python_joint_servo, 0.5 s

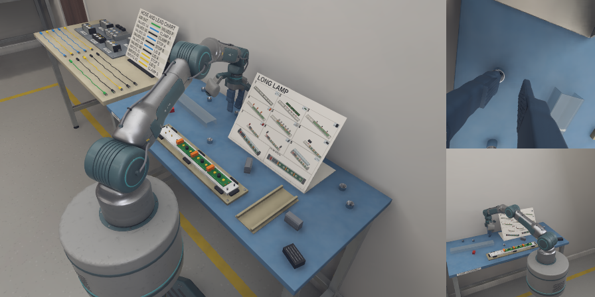R joints -20 64 51 2 72 -68, 698 248 51, -13 0 -99, -99 7 13, 33. Torso joints 200. Base. Camera -191 -643 853, 53 56 -64, 73 -68 1
arm.servo_j([-0.342, 1.112, 0.888, 0.040, 1.261, -1.178])
arm.gripper.move(0.033)
torso.move(0.200)
base.move(0.000, 0.000, 0.000)

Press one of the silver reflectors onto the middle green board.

arm.servo_j([-0.327, 1.196, 0.750, 0.038, 1.302, -1.191])
